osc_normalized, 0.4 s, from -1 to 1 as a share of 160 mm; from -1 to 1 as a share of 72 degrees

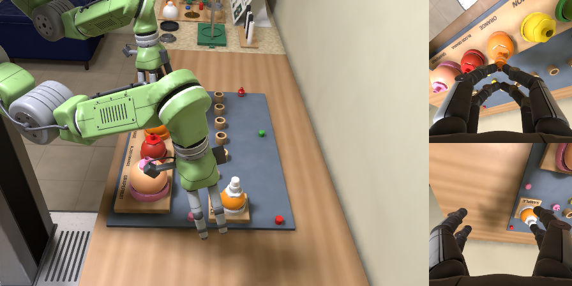R 551 -375 1043, 21 3 -98, -17 99 0, 116, tips 18 -66 147, 18 66 147, -18 66 147, -18 -66 147. L 428 14 1031, 18 -10 -98, 51 86 0, 6, tips 18 9 147, 18 -13 147, -18 -6 146, -18 6 145. Base. Camera 519 -843 1604, 6 76 -65, 100 -3 6

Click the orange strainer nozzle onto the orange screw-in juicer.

[0.000, 0.000, 0.000, 0.000, 0.000, 0.000, -0.83, 0.000, 0.000, 0.000, 0.000, 0.000, 0.000, 0.000, 0.000, 0.000, 0.000, 0.000, 0.000, -0.011, -0.010, -0.074, 0.000, 0.000, 0.000, 1.00, 0.000, 0.000, 0.000, 0.000, 0.000, 0.000, 0.000, 0.000, 0.000, 0.000, 0.000, 0.000, 0.000, 0.000, 0.000]
